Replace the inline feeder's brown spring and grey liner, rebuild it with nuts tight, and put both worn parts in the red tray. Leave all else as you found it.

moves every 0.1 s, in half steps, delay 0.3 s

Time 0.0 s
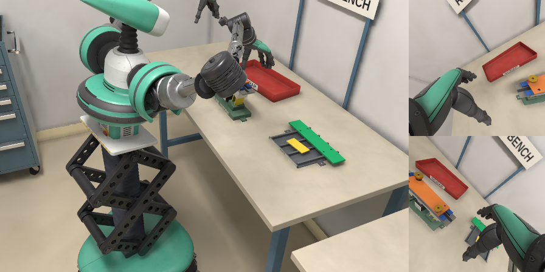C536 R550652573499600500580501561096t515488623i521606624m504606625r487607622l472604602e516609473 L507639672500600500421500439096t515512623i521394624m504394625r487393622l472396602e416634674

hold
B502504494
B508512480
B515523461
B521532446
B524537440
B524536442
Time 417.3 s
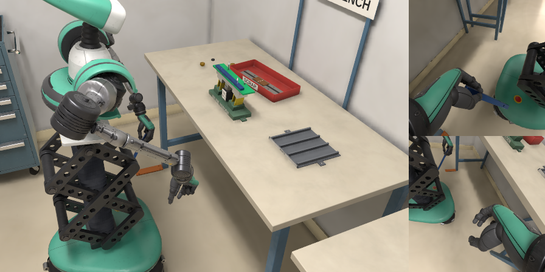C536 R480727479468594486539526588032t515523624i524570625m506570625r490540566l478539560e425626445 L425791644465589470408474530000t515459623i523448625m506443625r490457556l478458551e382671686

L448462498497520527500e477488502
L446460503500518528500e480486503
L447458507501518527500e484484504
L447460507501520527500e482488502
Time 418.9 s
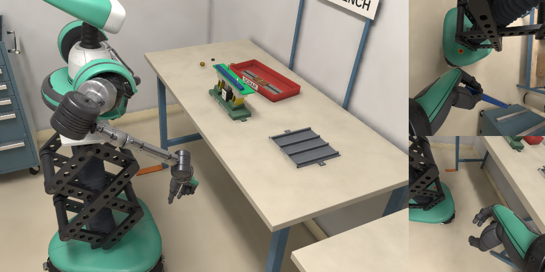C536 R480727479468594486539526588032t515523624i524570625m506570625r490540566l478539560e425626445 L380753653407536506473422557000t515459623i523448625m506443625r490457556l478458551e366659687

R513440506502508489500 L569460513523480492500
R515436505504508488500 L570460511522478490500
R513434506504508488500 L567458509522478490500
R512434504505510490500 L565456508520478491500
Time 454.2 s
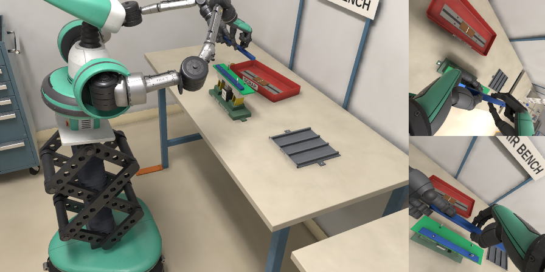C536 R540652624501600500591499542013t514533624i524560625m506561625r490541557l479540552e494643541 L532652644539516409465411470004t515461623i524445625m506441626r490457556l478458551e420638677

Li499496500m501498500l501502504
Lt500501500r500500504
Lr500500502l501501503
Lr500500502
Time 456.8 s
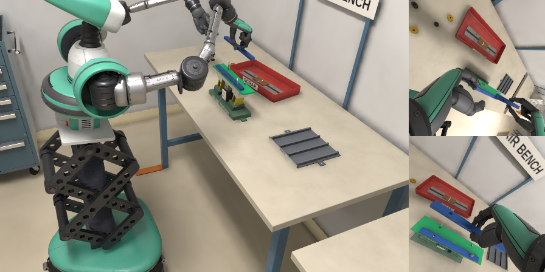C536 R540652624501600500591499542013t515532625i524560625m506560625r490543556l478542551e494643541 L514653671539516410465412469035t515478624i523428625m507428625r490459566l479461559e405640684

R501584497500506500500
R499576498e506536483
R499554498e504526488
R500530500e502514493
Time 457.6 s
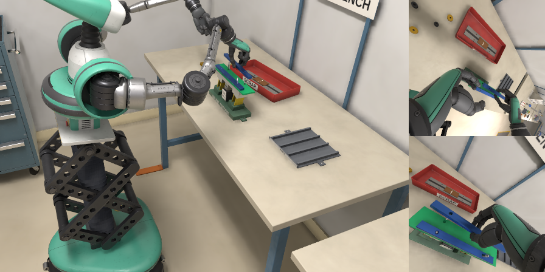C536 R540673624500600500592500539013t515532625i524560625m506560625r490543556l478542551e496655537 L514653671539516410465412469035t515478624i523428625m507428625r490459566l479461559e406640685

hold
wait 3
R500500500500498500500
R500502500
R500504500500498500500
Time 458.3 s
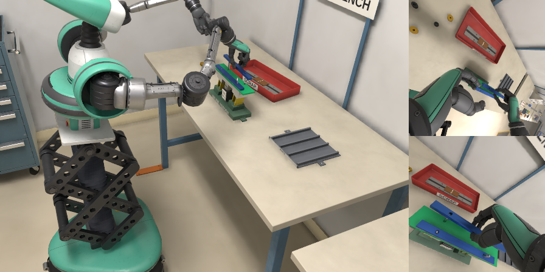C536 R540674624500600500592500539013t515532624i524560625m506560625r490543556l478542551e496655536 L514653671539516410465412469035t515478624i523428625m507428625r490459566l479461559e405640685

R498504501500498500500
R498504501
R500504500
R500506500
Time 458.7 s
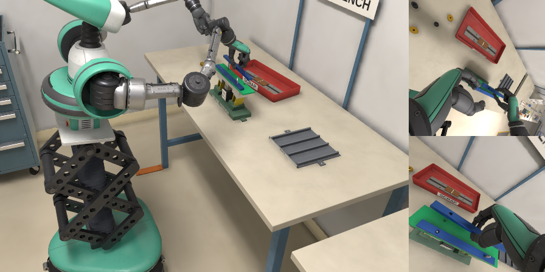C536 R540674624500600500592500540013t515532624i524560625m506560625r490543556l478542551e496656536 L514653671539516410465412469035t515478624i523428625m507428625r490459566l479461559e405640685

R499508498
R499508498
R500508500
R498508501
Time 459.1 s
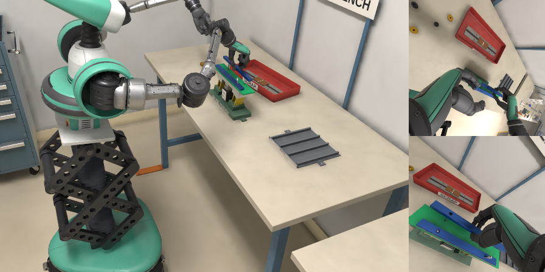C536 R540676624500600500591500541013t515532624i524560625m506560625r490543556l478542551e496656536 L514653671539516410465412469035t515478624i523428625m507428625r490459566l479461559e406640685

R498508501
R499508498
R499510498
R500510500
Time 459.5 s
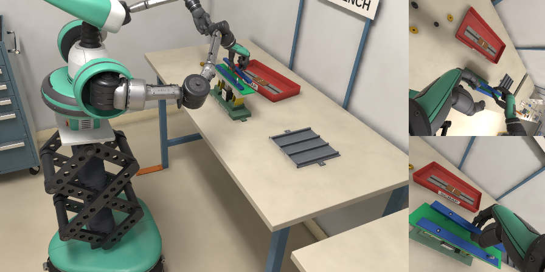C536 R540678624500600500591500541013t515532624i524560625m506560625r490543556l478542551e496657536 L514653671539516410465412469035t515478624i523428625m507428625r490459566l479461559e406640685

R500510500
R498508501
R498508501
R500508500
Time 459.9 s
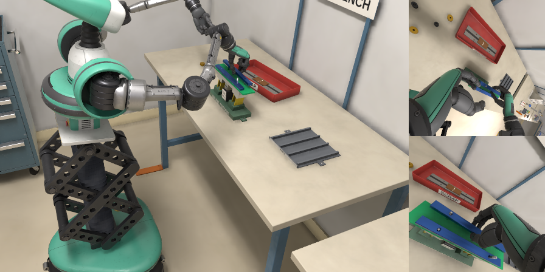C536 R540680624500600500591500541013t515532624i524560625m506560625r490543556l478542551e496659535 L514653671539516410465412469035t515478624i523428625m507428625r490459566l479461559e405640685

R499510498
R499510498
R500508500
R500508500
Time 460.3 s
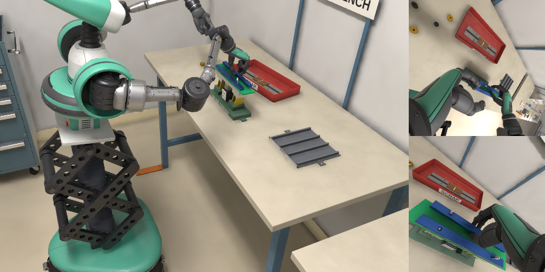C536 R540683624500600500591500541013t515532624i524560625m506560625r490543556l478542551e496660535 L514653671539516410465412469035t515478624i523428625m507428625r490459566l479461559e406640685

R500510500
hold
R500500500
hold
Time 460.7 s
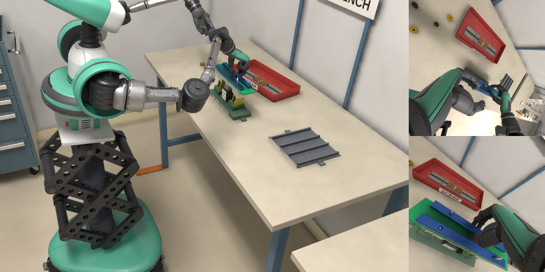C536 R540684624500600500591500541013t514533624i524560625m506560625r490543556l478542551e496661535 L514653671539516410465412469035t515478624i523428625m507428625r490459566l479461559e406640685

hold
hold
hold
hold
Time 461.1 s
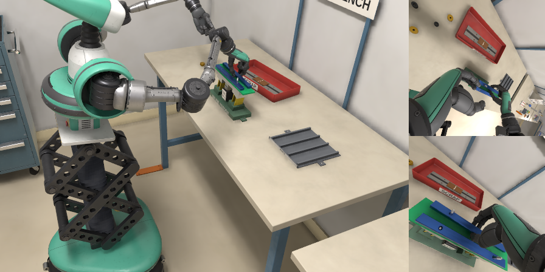C536 R540684624500600500591500541013t514532624i524560625m506560625r490543556l478542551e496661535 L514653671539516410465412469035t515478624i523428625m507428625r490459566l479461559e406640685

Rt501510497i499495499m500495498
Rt500501500i500499500m500499500
Rt500499500i500501500m500501500
Rt500498500i500501500m500501500
Rt500498500i500502500m500502500
Rt500497500i500503500m500503500
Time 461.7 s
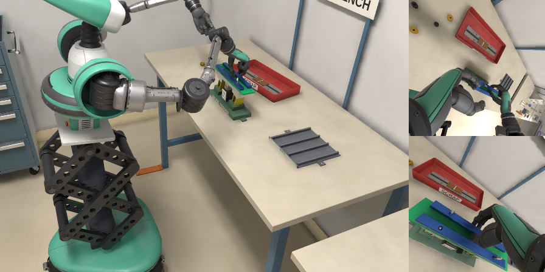C536 R540684624500600500591500541014t515532624i524561626m506561625r490543556l478542551e496661535 L514653671539516410465412469035t515478624i523428625m507428625r490459566l479461559e406640685

Rt500494500i500504500m500504500r500499504l500499503
hold
Rt501495500r500498507l501498506
Rl501499503
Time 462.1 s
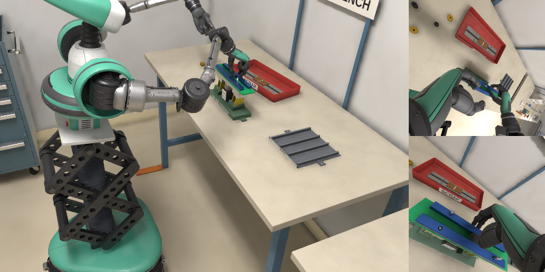C536 R540684624500600500591500541018t514530624i524563626m506563626r490543556l478542551e496661535 L514653671539516410465412469035t515478624i523428625m507428625r490459566l479461559e406640685

Rr500501503
Rr500500502l500500502
Rr500500502
hold
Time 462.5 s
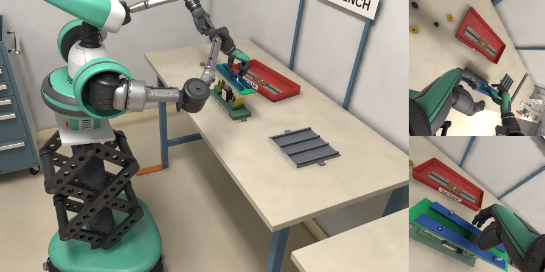C536 R540684624500600500591500541024t515527624i524566626m506566626r490541563l478540556e496661535 L514653671539516410465412469035t515478624i523428625m507428625r490459566l479461559e405640685

Rt501496501r500499501l500500502
R497490499r500499501
R497472499
R497450497500498500500t500496501l501499501
R493430494500496500500t499499501
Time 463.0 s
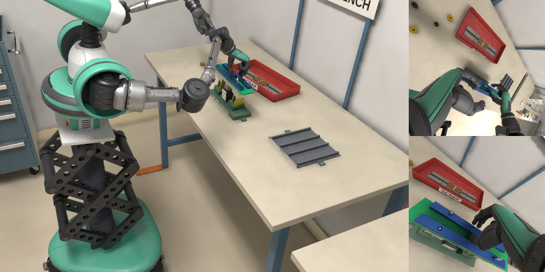C536 R540684624500600500591500541024t515527624i524566626m506566626r490540565l478540559e496661535 L514653671539516410465412469035t515478624i523428625m507428625r490459566l479461559e406640685

R489422487500492500500t499502500
R482424475500484500500
R476430464500478500500t500502499
R472430459500476500500
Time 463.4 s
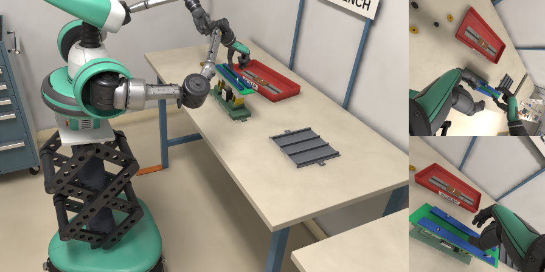C536 R539673623500600500591500542028t515524625i524566626m506566626r490540566l479539560e496657536 L514653671539516410465412469035t515478624i523428625m507428625r490459566l479461559e405640685

R470436458500476500500t500501500
R469442456498474501500e507480461
R468454454498472501500
R467470450500472500500
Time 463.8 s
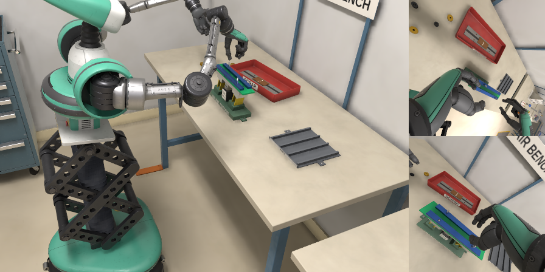C536 R534658616500600500583500556025t515526624i524566626m506566626r490540566l479539560e498652531 L514653671539516410465412469035t515478624i523428625m507428625r490459566l479461559e405640685

R464486447500474500500
R463490445500474500500
R464490447498472501500
R464492447499472503500
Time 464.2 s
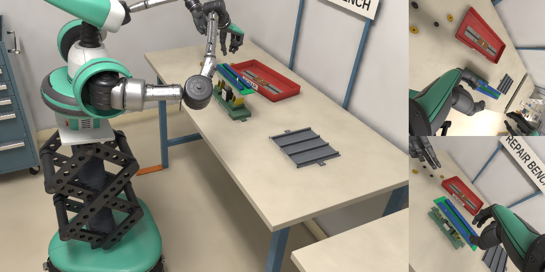C536 R527650607501600500571500571025t515527625i524566626m506566626r490540566l479539560e499651522 L514653671539516409465412469035t515478624i523428625m507428625r490459566l479461559e405640684

R464492447499472503500
R464492447500472500500
R464490447500472500500
R464490447499472503500
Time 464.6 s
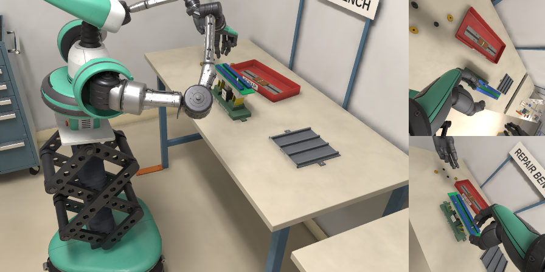C536 R520648596500600500556500583025t515527625i524566626m506566626r490540566l479539560e499654512 L514653671539516409465412469035t515478624i523428625m507428625r490459566l479461559e405640684

R464490447499472503500
R464490447498472501500e491494446
R464490447498472501500e488488445
R464490447501472502500e486494452
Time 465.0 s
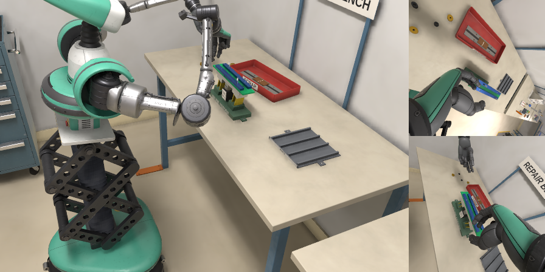C536 R512646585500600500538500593025t515527625i524566626m506566626r490540566l479539560e498657503 L514653671539516409465412469035t515478624i523428625m507428625r490459566l479461559e405640684

R468492454501476502500
R474496465498482501500
R485496476498488501500
R491496486
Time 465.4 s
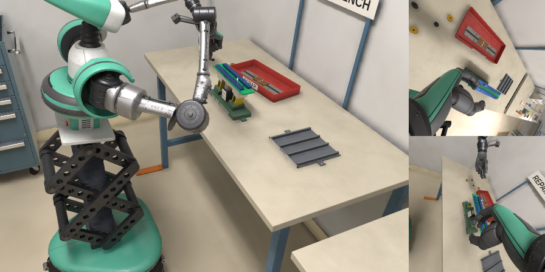C536 R505644574501600500519499598025t515527625i524566626m506566626r490540566l479539560e496656493 L514652671539516410465412469035t515478624i523428625m507428625r490459566l479461559e405640684

R495498493501496502500
hold
hold
hold
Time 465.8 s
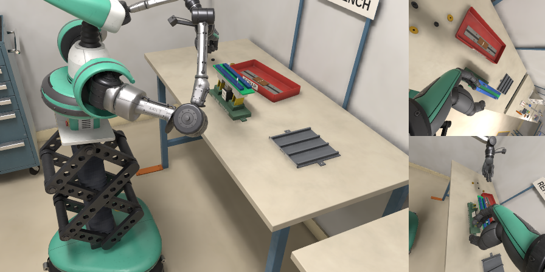C536 R502643569500600500511500599025t515527625i524566626m506566626r490540566l479539560e494657489 L514653671539516410465412469035t515478624i523428625m507428625r490459566l479461559e405640685

Lt505498501i501496501
Lt529484498i502481500m500487503r500501505l500500502
Lt548464485i503451490m500461502r498491534l499500515
Lt546446468i502441477m498442492r494449553l492478540
Lt520439457m498440479r493405531l482435536
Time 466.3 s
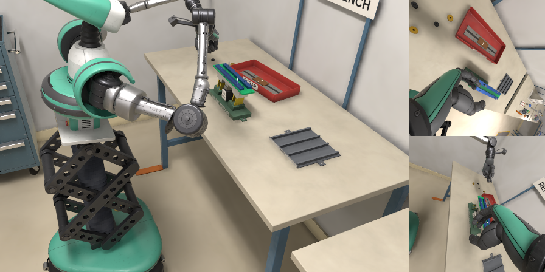C536 R502644569500600500510500599025t515527625i524566626m506566626r490540566l479539560e494657489 L514653671539516410465412469036t518477625i524425626m507427625r490460566l479461559e405640685

Lt496451462i500479484m498463481r495412501l481420510
Lt486472480i500491491r498450482l487440486
Li500493493m499491491l497474484
Lt492496499m500493493r499492492l500492492
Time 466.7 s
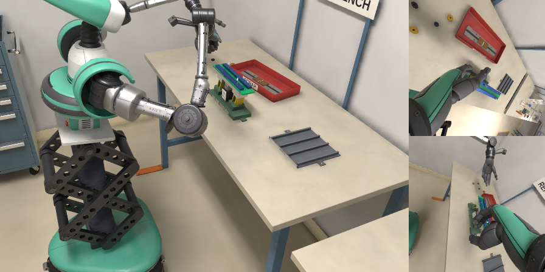C536 R502644569500600500511500599025t515527625i524566626m506566626r490540566l479539560e494657489 L514653671539516410465412469037t572415587i526365605m505361615r484390620l467421605e405640685

Lt494498500r500494494e504508500
Lt495497498e504520500
Lt500500499r500497498e508534499
Lt502500500e512538498
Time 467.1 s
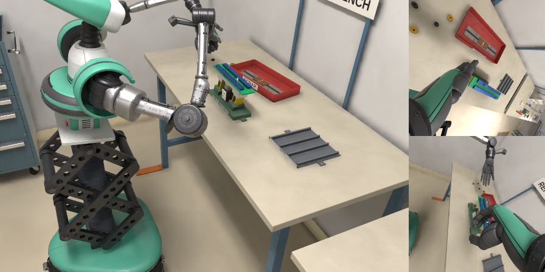C536 R502644569500600500511500599025t515527625i524566626m506566626r490540566l479539560e494657489 L514653671539517410465412469030t557397575i526357597m504347603r483359601l460378586e405640685

Le513538495
Lr500500499e515538494
Lr500499498e514536493
Lr500500499e518536491
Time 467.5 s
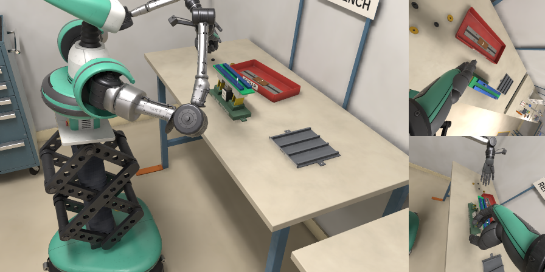C536 R502643569500600500511500599025t515527625i524566626m506566626r490540566l479539560e494657489 L514653671539517410465412469029t555396574i526357597m505347602r483355597l460377585e407646684

Le519536489
Lr500501501e522538485
Le524536483
Le525534480
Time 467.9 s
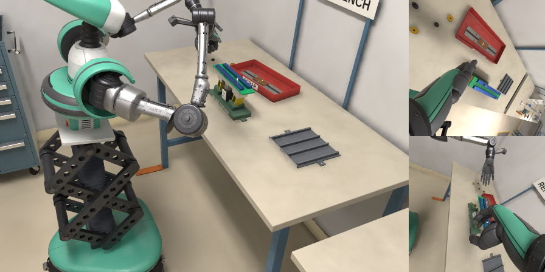C536 R502644569500600500511500599025t515527625i524566626m506566626r490540566l479539560e494657489 L514653671539517410465412469030t556396574i526357597m505347602r483355597l460377585e410653683

L500500500e526534478
L495500510499496498500e514526486
L489504528499492498500e494518500
L477506553500484496500
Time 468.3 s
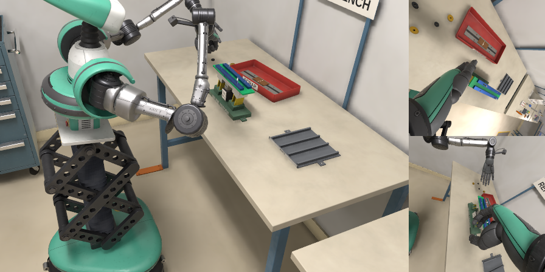C536 R502644569500600500511500599025t515527625i524566626m506566626r490540566l479539560e494657489 L514653671539517410465412469030t556396574i526357597m505347602r483355597l460377585e415661680

L467510578500478494500
L461510595502472493500
L459512603502470493500
L459512603502470493500
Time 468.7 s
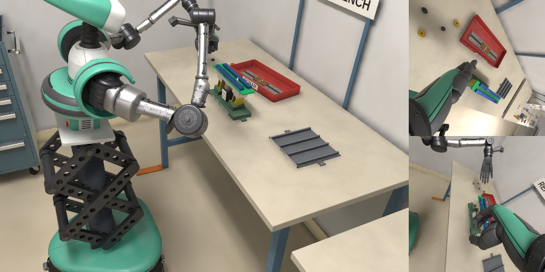C536 R502644569500600500511500599025t515527625i524566626m506566626r490540566l479539560e494657489 L511654679547516413466412466030t556396574i526357597m505347602r483355597l460377585e414665679

L458514601501470491500
L453516598502470493500
L445518595503470497500
L438520591504470499500
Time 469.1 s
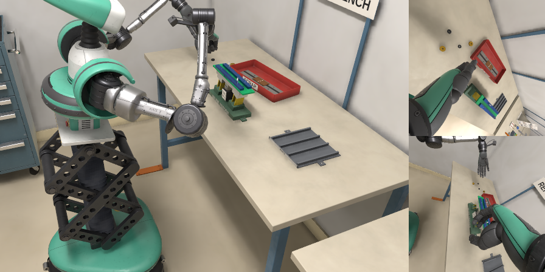C536 R502643569500600500511500599025t515527625i524566626m506566626r490540566l479539560e494657489 L504656700564514425470415458030t556396574i526357597m505347602r483355597l460377585e403667683

L434522588506472498500
L434522586506472500500
L436522586506472500500
L435524584506472500500
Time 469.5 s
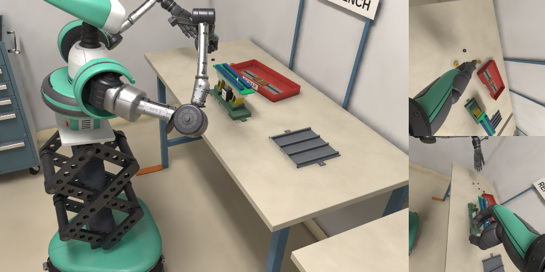C536 R502644569500600500511500599025t515527625i524566626m506566626r490540566l479539560e494657489 L492660721579514441477417450030t556396574i526357597m505347602r483355597l460377585e391669685

L432524582506472500500
L427526580507474502500
L423528573508474505500
L419532570509474507500
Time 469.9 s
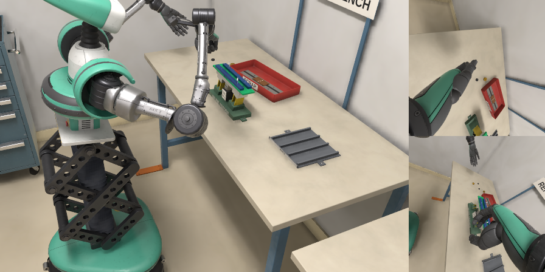C536 R502644569500600500511500599025t515527625i524566626m506566626r490540566l479539560e494657489 L479665739589516458487419442030t556396574i526357597m505347602r483355597l460377585e380669686

L418532566509474507500
L418534566511474507500
L419536564512476509500
L419544558512478510500
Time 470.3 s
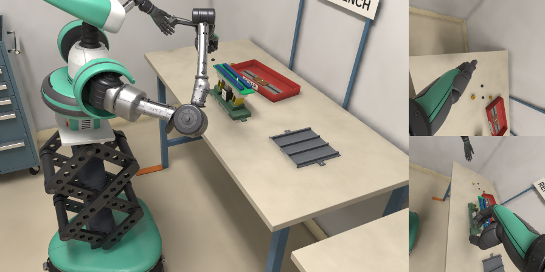C536 R502644569500600500511500599025t515527625i524566626m506566626r490540566l479539560e494657489 L463671755595521476501423436030t556396574i526357597m505347602r483355597l460377585e369668685

L421552551514480514500
L422562544515480518500
L423568539516482520500
L428576531515484522500
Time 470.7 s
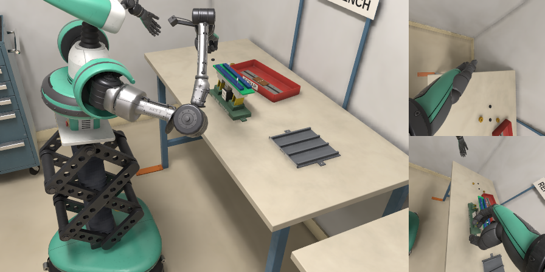C536 R502644569500600500511500599025t515527625i524566626m506566626r490540566l479539560e494657489 L446679768596528494516429431030t556396574i526357597m505347602r483355597l460377585e361669683

L436584523515488524500
L444592516515490524500
L447594511517492524500
L445596507517494524500e478526476
